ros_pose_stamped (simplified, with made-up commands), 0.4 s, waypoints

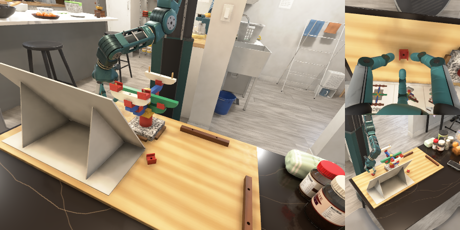R 272 -293 70, 0 0 -100, 78 63 0, 43, tips 0 -30 152, 26 15 152, -26 15 152. Base. Camera 955 -104 444, -83 13 -54, 8 99 12
pose: {position: {x: 0.2720, y: -0.2929, z: 0.0697}, orientation: {x: -0.432, y: -0.902, z: -0.001, w: 0.003}}
gripper: {position: 0.0432}
thumb: {thumb_x: 0.0000, thumb_y: -0.0299, thumb_z: 0.1522}
index: {index_x: 0.0259, index_y: 0.0150, index_z: 0.1522}
middle: {middle_x: -0.0259, middle_y: 0.0149, middle_z: 0.1523}
base: {forward: 0.0000, left: 0.0000, turn_left: 0.000}

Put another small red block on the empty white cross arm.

pose: {position: {x: 0.2761, y: -0.2923, z: 0.0287}, orientation: {x: -0.437, y: -0.899, z: -0.001, w: -0.003}}
gripper: {position: 0.0433}
index: {index_x: 0.0257, index_y: 0.0151, index_z: 0.1521}
middle: {middle_x: -0.0263, middle_y: 0.0144, middle_z: 0.1523}
base: {forward: -0.0001, left: 0.0000, turn_left: 0.000}
